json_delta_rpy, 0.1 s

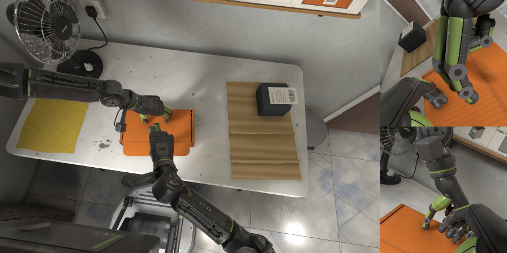R 357 -38 121, 32 32 -89, 92 14 38, 52, tips 15 13 124, 24 81 125, 6 80 125, -10 41 66, -22 39 60. L 454 -25 79, 0 0 -100, -25 97 0, 63, tips 16 -7 125, 23 -86 126, 7 -85 125, -10 -40 65, -21 -40 59. Base. Camera 173 -187 809, 35 4 -94, 14 -99 1

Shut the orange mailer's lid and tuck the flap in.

{"right": {"position": {"x": 0.2, "y": 0.0, "z": -8.7}, "rotation": {"roll": -0.1, "pitch": -1.1, "yaw": 0.0}, "grip": 0.55}, "left": {"grip": 0.63}}
